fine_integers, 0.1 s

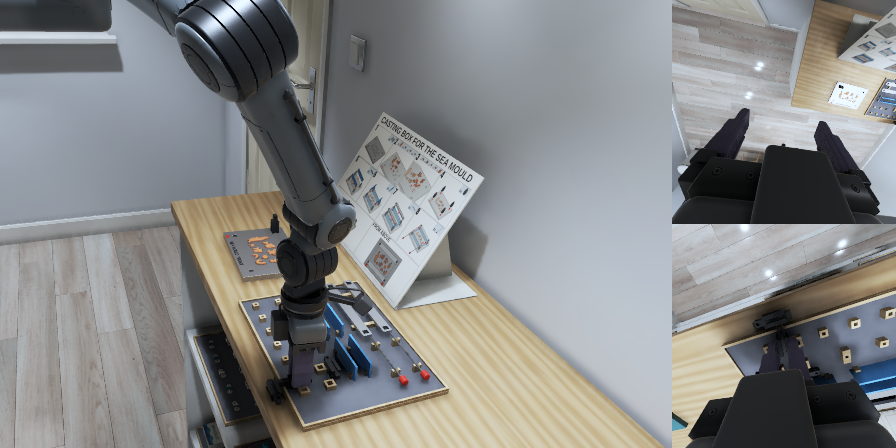R 292 -457 30, 0 0 -100, 15 99 0, 16. L 440 374 555, 0 0 -100, 0 -100 0, 94. Base. Camera -6 -1152 665, 39 81 -44, 91 -40 8
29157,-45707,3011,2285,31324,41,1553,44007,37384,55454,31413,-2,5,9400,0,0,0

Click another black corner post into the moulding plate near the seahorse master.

29173,-45680,3032,2281,31322,52,0,44020,37387,55445,31414,-1,6,9400,2,1,0
